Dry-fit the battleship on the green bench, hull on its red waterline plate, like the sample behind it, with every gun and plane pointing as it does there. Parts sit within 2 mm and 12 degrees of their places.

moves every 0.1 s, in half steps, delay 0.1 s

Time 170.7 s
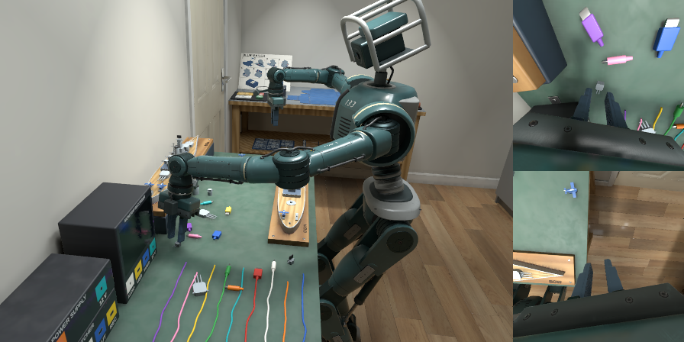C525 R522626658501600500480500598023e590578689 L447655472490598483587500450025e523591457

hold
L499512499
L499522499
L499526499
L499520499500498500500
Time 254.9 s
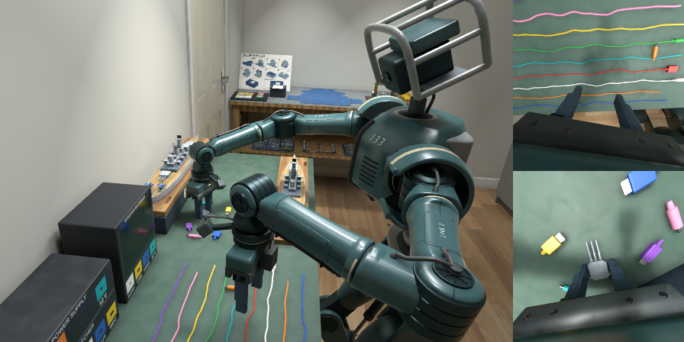C525 R461660516500600500450500413032e525593552 L500627387500600500540500592059e560583342

hold
hold
R500500500500500500495
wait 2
R514476502500508500500e504480520
R533454502500516500500
R566446507500530500500
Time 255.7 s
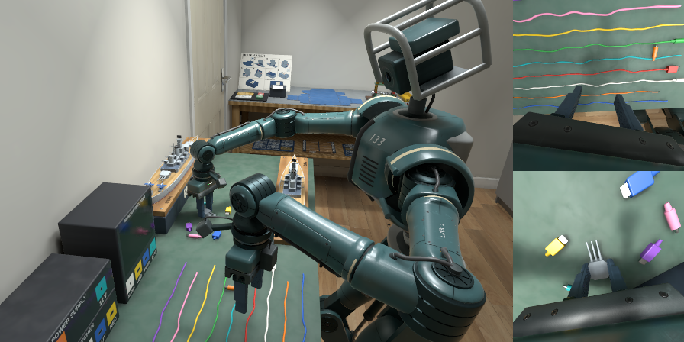C525 R462657516500600500447500415031e525592554 L500627387500600500540500592059e560583342

R596456510500544500500
R613464512499552499500e546474589
R620472510500556497500
R622478510500556497500
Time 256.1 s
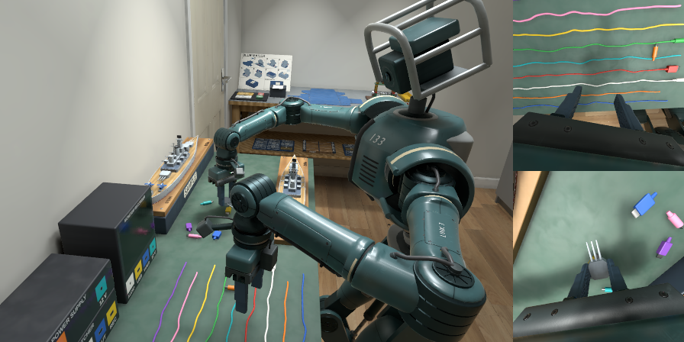C525 R482648518499600500423499436031e532586570 L500627387500600500540500592059e560582342

R621480511501556499500
R623480512500556497500
R621480511500556497500
R621484511501556499500e548492548
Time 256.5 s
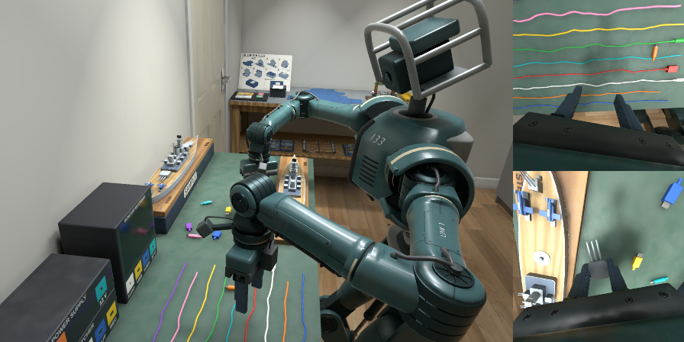C525 R507644520500600500404500471031e543584584 L500627387500600500540500592059e560582342

R617492510501554499500e548490540
R597508508499546499500
R568522504499532499500
R536520502500518497500
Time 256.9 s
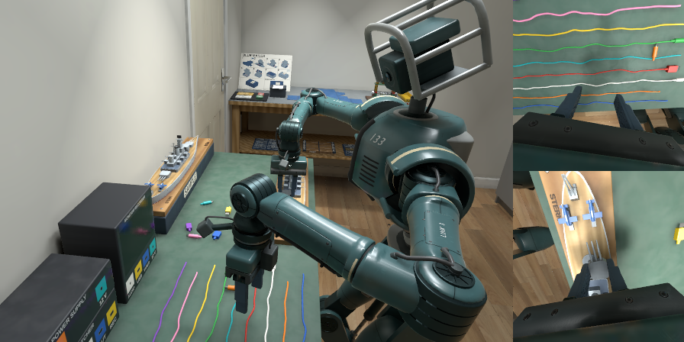C525 R529644522499600500400499506031e552583592 L500627387500600500540500592059e560582342

R513508501501506499500
hold
hold
hold
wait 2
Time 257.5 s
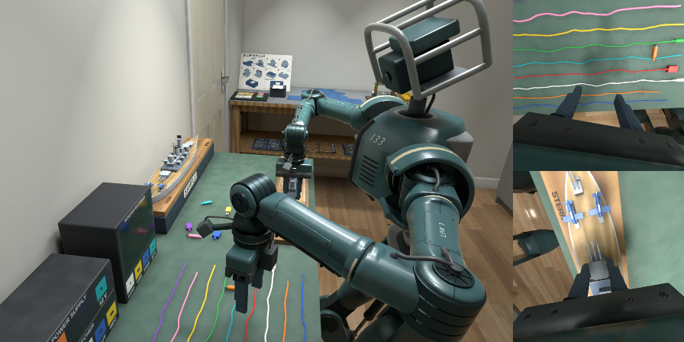C525 R532646522500600500401500510031e554584593 L500627387500600500540500592059e560582342

R499506499
R498512496500502500500
R500514497
R500512500
R500510500
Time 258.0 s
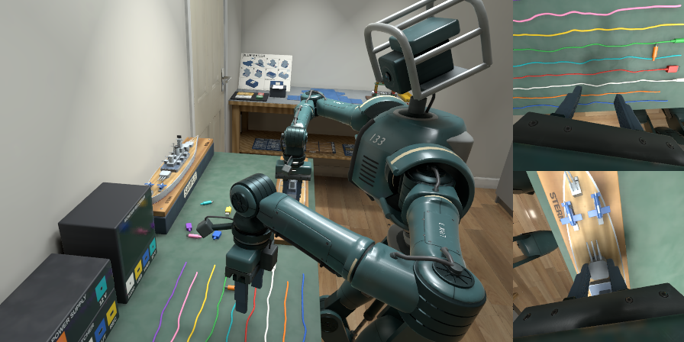C525 R532647521500600500401500511031e553585593 L500627387500600500540500592059e560582342

R500510500
R500508500
R500506500
hold
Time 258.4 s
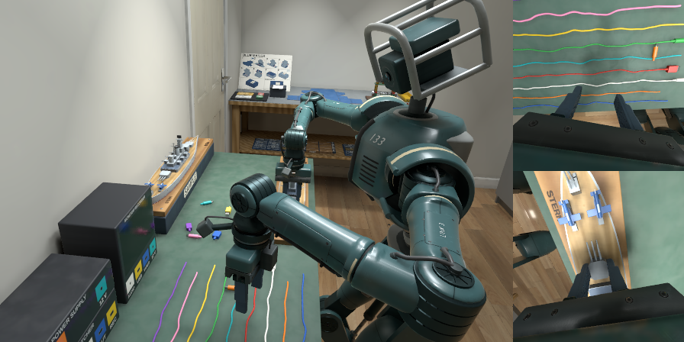C525 R532650521500600500401500511031e553586593 L500627387500600500540500592059e560582342

hold
hold
R500500500
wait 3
R500500500500500500510
R500500500500500500508
hold
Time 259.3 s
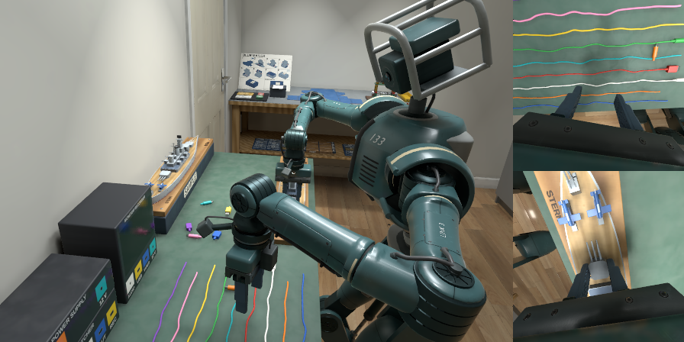C525 R532650521500600500401500511036e553586593 L500627387500600500540500592059e560582342

hold
hold
hold
R500480500
R500454503
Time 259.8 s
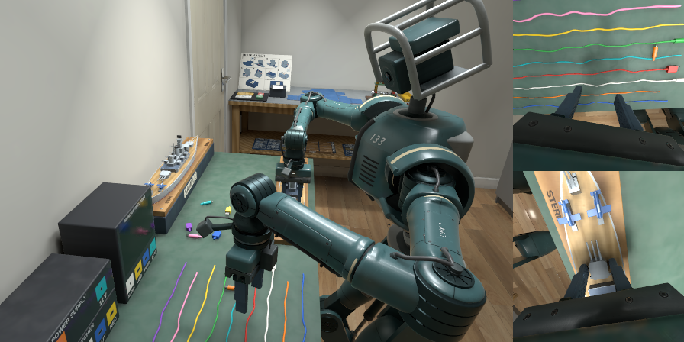C525 R532649521500600500401500511039e553586593 L500627387500600500540500592059e560582342

R502424510500504500500
R507408525500512500500
R515408553500524500500
R523422579500536500500
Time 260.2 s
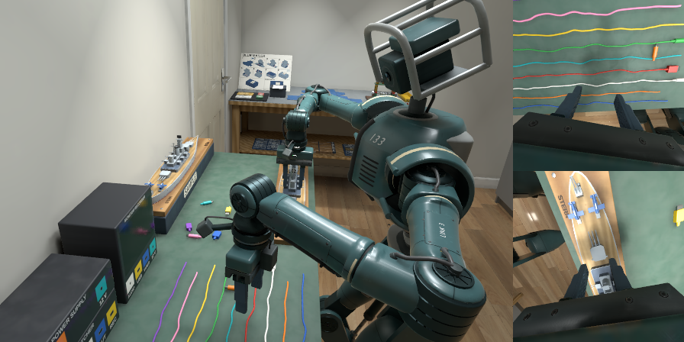C525 R533633525500600500401500517039e556580595 L500627387500600500540500592059e560582342

R532446600501546499500
R535468611501552499500
R535482617501554499500
R534488618500554500500
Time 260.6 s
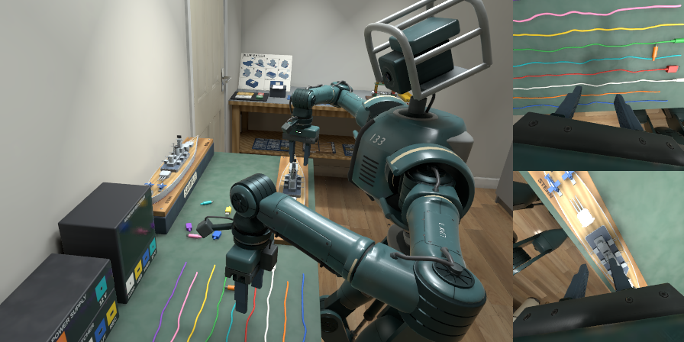C525 R539623546500600500412500548039e579578605 L500627387500600500540500592059e560582342

R535490617500554500500
R535490617501554499500
R536490620501554499500e603520487
R536490620501554499500e587522481
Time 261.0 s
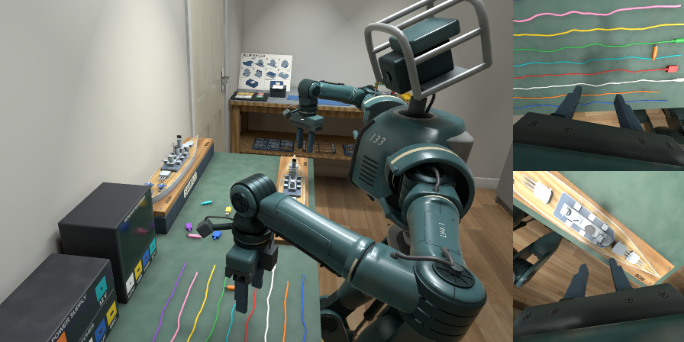C525 R547620570500600499437501578039e607582607 L500627387500600500540500592059e560582342

R534488618503554500500e573520481
R534488618503554500500e561508482
R534490618501554499500e553488483
R535490617501554499500
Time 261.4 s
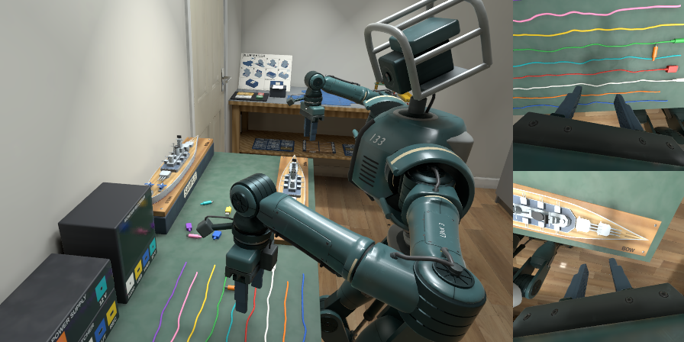C525 R554618595500600499472501596039e624586603 L500627387500600500540500592059e560582342

R534490618503554500500
R534492618503554500500
R533498620501554499500
R532506614501552499500e508442494 Le500502500
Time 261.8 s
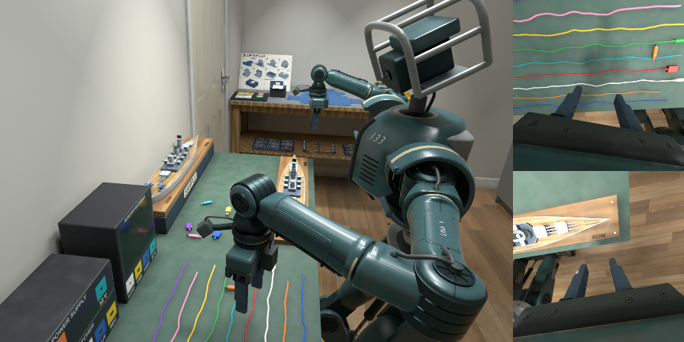C525 R562616619500600499510501599039e630584600 L500627387500600500540500592059e561582342

R524524591503542500500
R518534564503530500500
R508528536503516500500
hold
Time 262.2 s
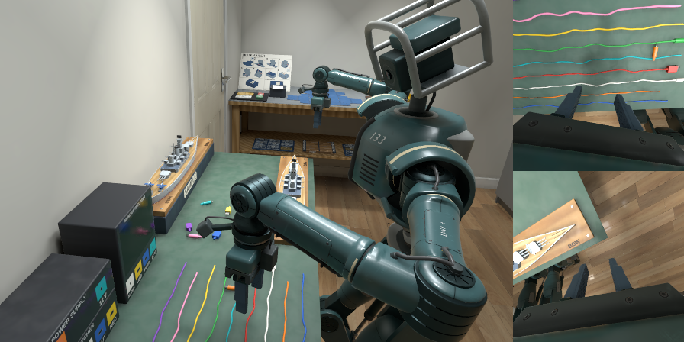C525 R567621636500600499536501593039e631576599 L500627387500600500540500592059e561582342

R497502500
hold
hold
hold
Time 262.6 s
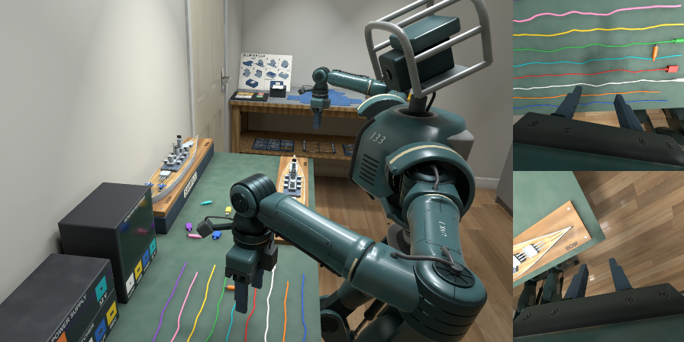C525 R567621636500600500537500593039e631576599 L500627387500600500540500592059e560582342

R488496474500492500485
R474492445500484500500
R462494416500476500500
R456500399500470500500
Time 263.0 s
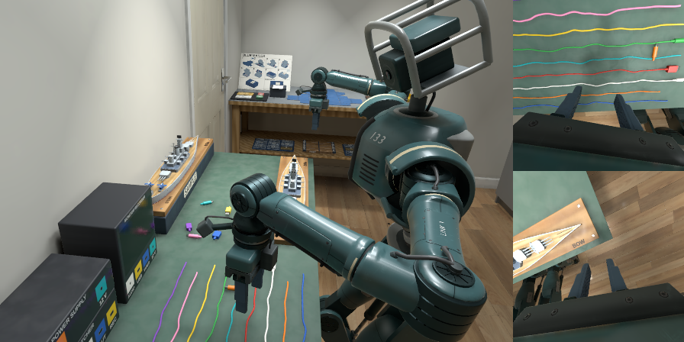C525 R563620629500600501530499595025e631576599 L500627387500600500540500592059e560582342

R452504388497466500500e482510508
R451506387497466500500
R452506388500466500500
R453506387500466500500
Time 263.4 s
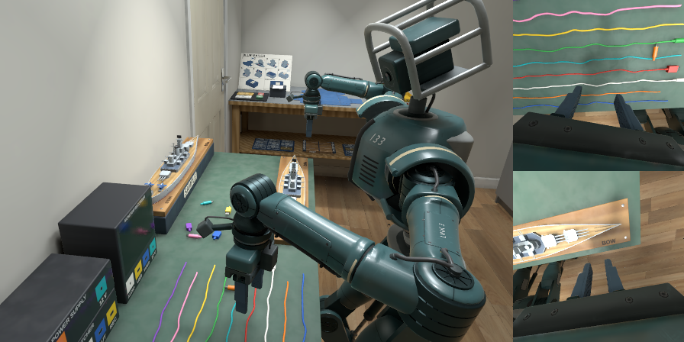C525 R553621606500600500506500600024e628577601 L500627387500600500540500592059e560583342

R455508385497464500500
R458508385497462500500
R460510385499458499500
R465508383500456500500
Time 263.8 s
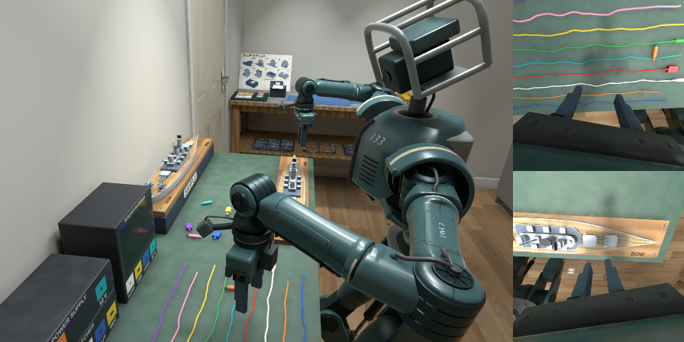C525 R544623582500600500480500598024e616579605 L500627387500600500540500592059e560583342

R466510382499454501500
R469510381499454501500
R472510381499452499500
R474510381499450499500e370520481
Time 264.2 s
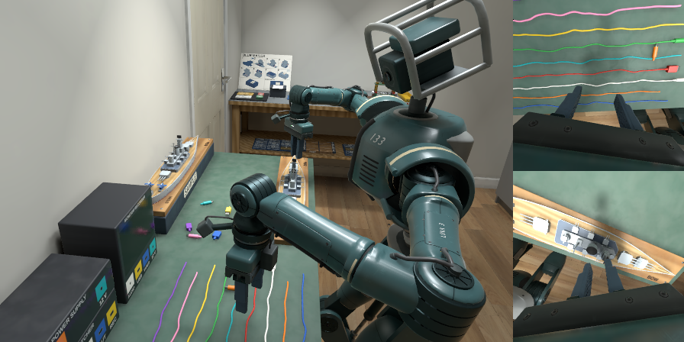C525 R537625558500600501449500586024e595583607 L500627387500600500540500592059e560583342

R477510381497448500500e369514464
R480510381499448501500e370516454
R483510378499450501500e367518436 Le500500500
R484510379500450500500e374516425
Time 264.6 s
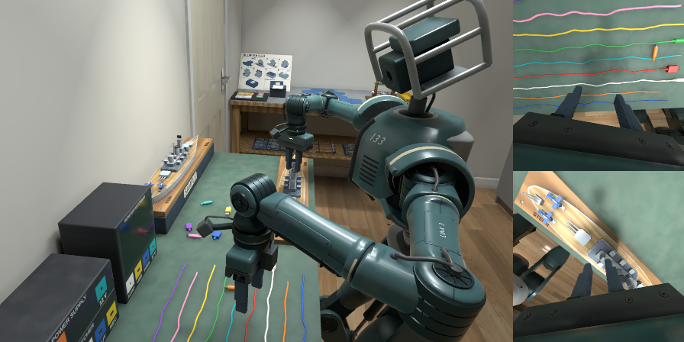C525 R532627533500600500421500561024e567587600 L500627387500600500540500592059e560583342

R488508377499450499500e383502412
R491514377497452500500e397486406
R491520380499454501500
R493528387499456501500
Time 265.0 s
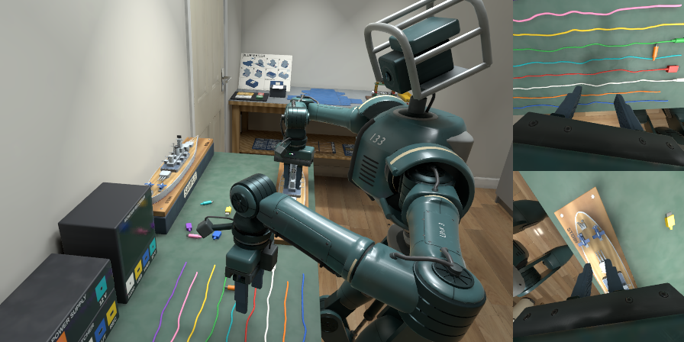C525 R530629507500600500405500530024e542588583 L500627387500600500540500592059e560583342

R496542414499466499500
R498548445497478500500
R498534475499490501500
hold
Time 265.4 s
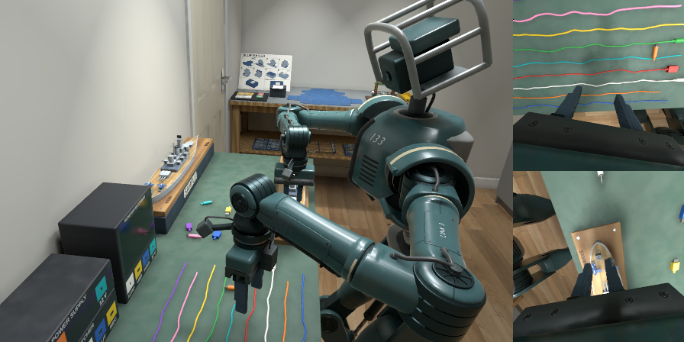C525 R529638491500600500400500509024e530591566 L500627387500600500540500592059e560582342

hold
R501500501499500499500
hold
R500500500
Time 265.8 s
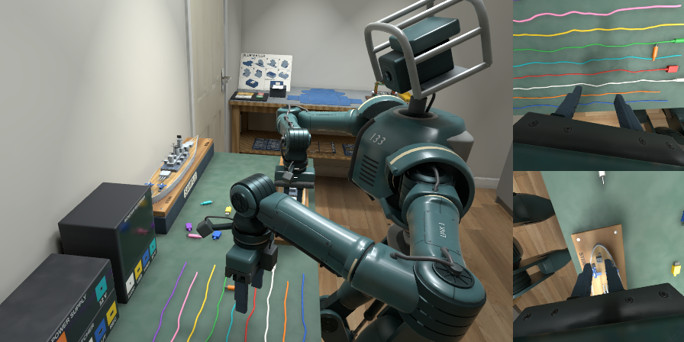C525 R529638491500600500400500508024e530592565 L500627387500600500540500592059e560582342

hold
hold
R499514501
R497528500
R497542500500502500500
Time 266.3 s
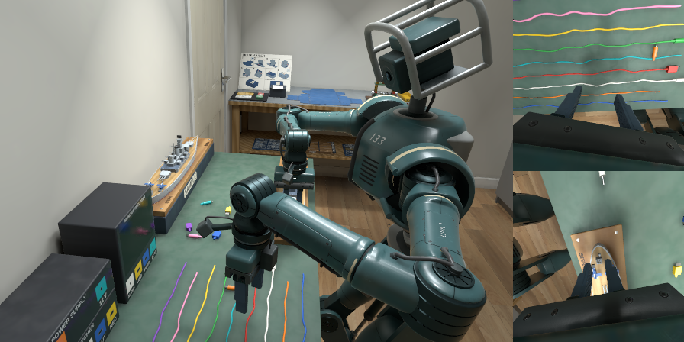C525 R529640491501600500400501508024e530593565 L500627387500600500540500592059e560582342

R499544499
R500538500
R500528500
R500516500
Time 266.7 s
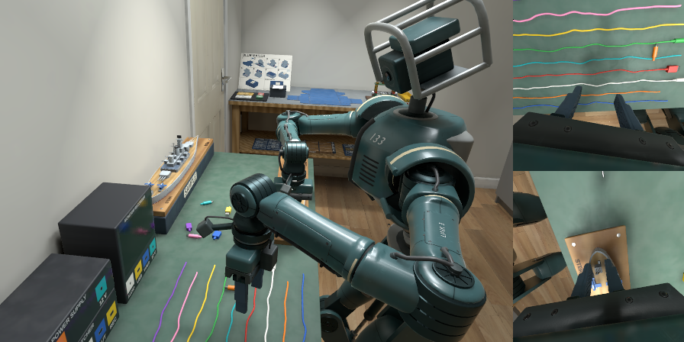C525 R529648491501600500400501509024e531598566 L500627387500600500540500592059e560582342

hold
hold
R500498500500500500486
hold
R500500500
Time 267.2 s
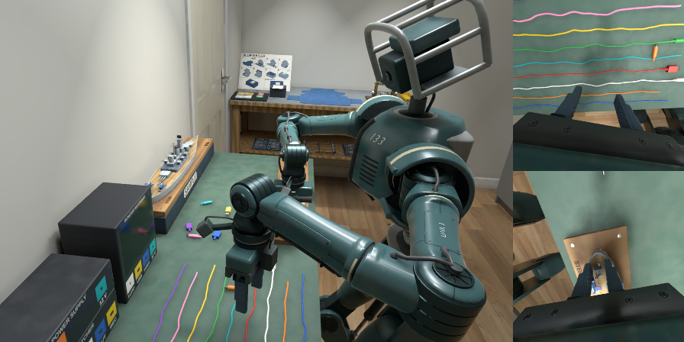C525 R529650491501600500400501509019e531599566 L500627387500600500540500592059e560582342

hold
R500500500500500500496
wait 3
R500484500
R499470499
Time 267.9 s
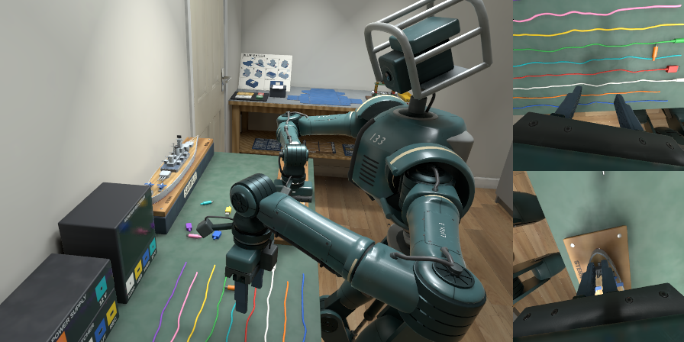C525 R529650491501600500400501509012e531599566 L500627387500600500540500592059e560582342

R498478490
R496496483500502500500
R496504486
hold
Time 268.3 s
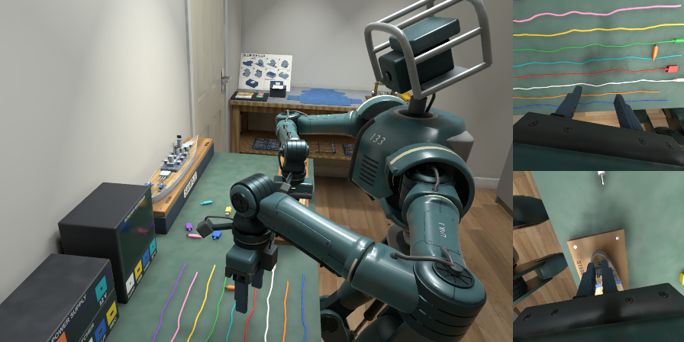C525 R528646489500600500400500510012e530597564 L500627387500600500540500592059e560582342

hold
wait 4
R500504500500502500500
R499510499
R499512499
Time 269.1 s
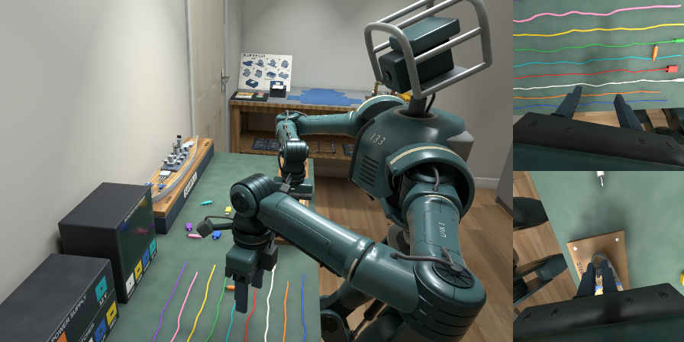C525 R528646488500600500401500510012e530597563 L500627387500600500540500592059e560582342

R501512499
R501510499
R500510500
R500508500
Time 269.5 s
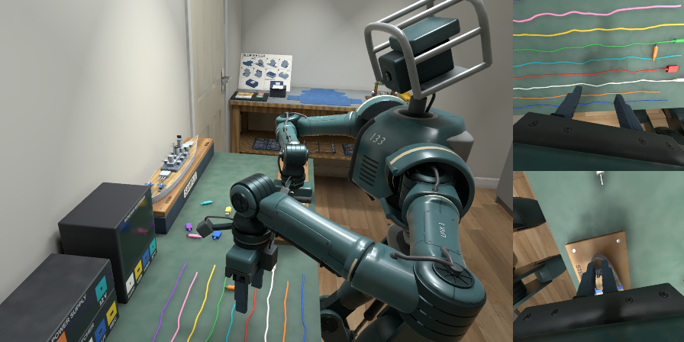C525 R528649488500600500401500511012e530599563 L500627387500600500540500592059e560582342

hold
hold
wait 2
R500504500500500500510
R500504500500500500509
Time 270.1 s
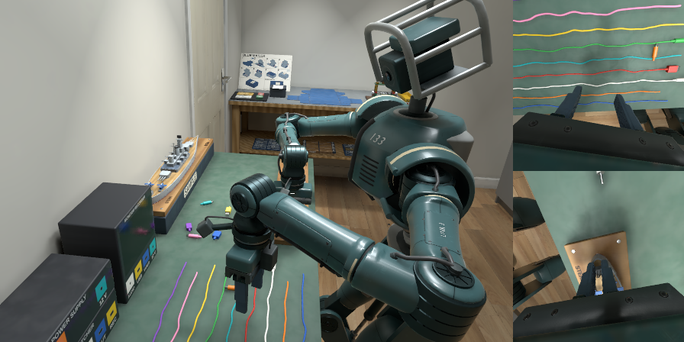C525 R528650488500600500401500511012e530599563 L500627387500600500540500592059e560582342

hold
hold
hold
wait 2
R500476500
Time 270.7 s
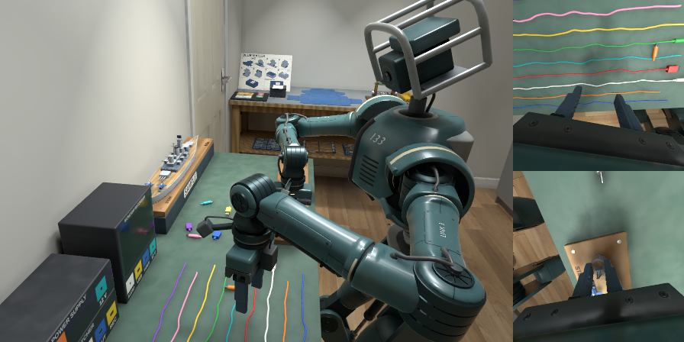C525 R528650488500600500401500511021e530599563 L500627387500600500540500592059e560582342

R500452500
R500440500e491462498
R495442506500504500500
R471442536500518500500
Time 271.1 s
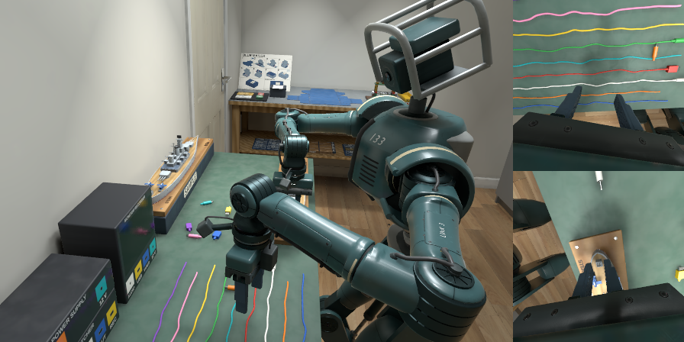C525 R528641488500600500401500511021e529595563 L500627387500600500540500592059e560583342

R443444567500536500500
R429450586500546500500
R425454591501548499500
R423458592501548499500
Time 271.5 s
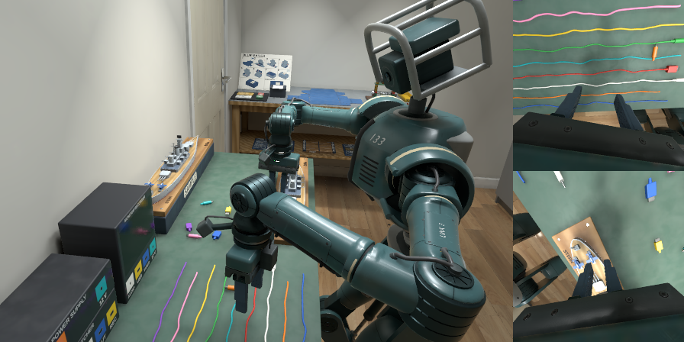C525 R516630502500600499407500536021e534588572 L500627387500600500540500592059e560583342

R425460591501548501500
R434470580501542501500
R449480564501532501500
R469492534500518500500
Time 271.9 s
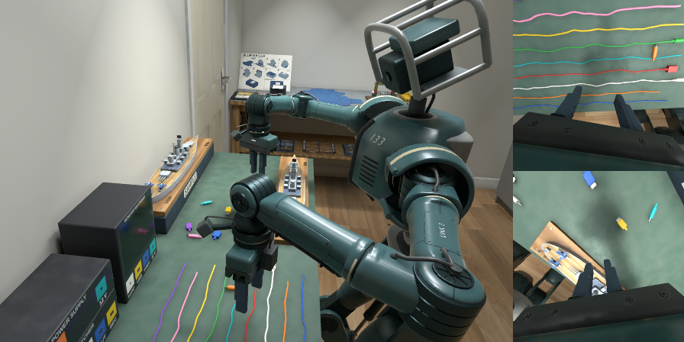C525 R502622520501600500423501564021e540585581 L500627387500600500540500592059e560583342

R489498512
hold
R500500500501500501500
hold
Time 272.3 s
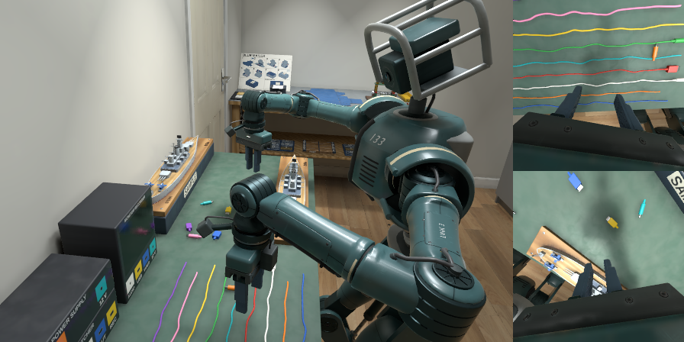C525 R500621523500600499426501567021e541584583 L500627387500600500540500592059e560583342

hold
R501500499500500500539
hold
hold
hold
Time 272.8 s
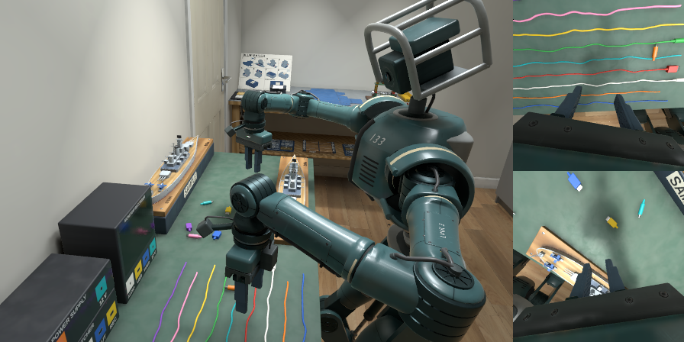C525 R500621523500600500426500568031e541584582 L500627387500600500540500592059e560583342

hold
hold
hold
hold
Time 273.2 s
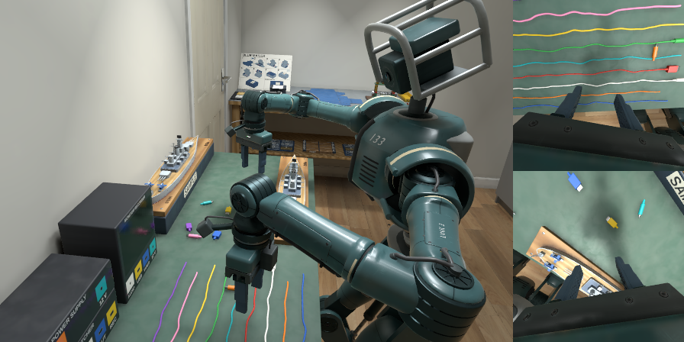C525 R500621523500600500426500568060e541584582 L500627387500600500540500592059e560583342

hold
hold
hold
hold
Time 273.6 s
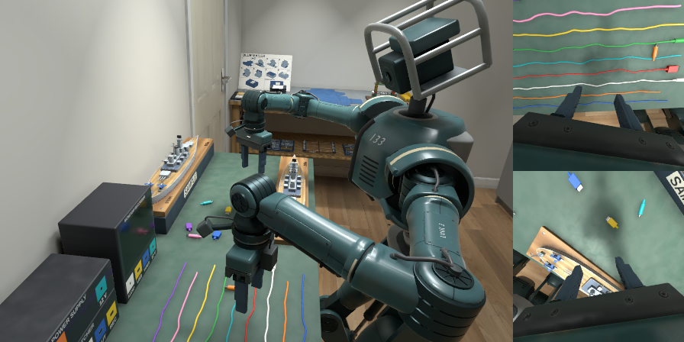C525 R500621523500600500426500568060e541584582 L500627387500600500540500592059e560583342

hold
hold
hold
hold
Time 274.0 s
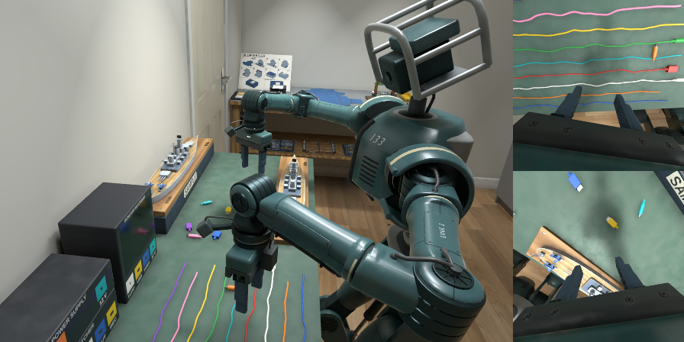C525 R500621523500600500426500568060e541584582 L500627387500600500540500592059e560583342

done
